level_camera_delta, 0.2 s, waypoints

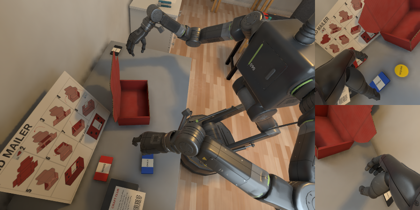R -54 600 765, 0 100 0, -85 0 -53, 46, tips 15 16 124, 21 77 125, 4 78 125, -13 78 122, -28 80 109. L 38 600 206, 0 100 0, 97 0 -26, 96, tips 15 12 123, 23 -106 124, 6 -106 125, -10 -40 69, -22 -39 61. Base. Camera 1503, 9 83 55, 99 -10 0

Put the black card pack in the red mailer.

R500500500500500500506t500495501i500505501m500503501r500497499l500499500 L500500500500500500499t500500500i500500500m500500500r500499498l500500500 B500500500
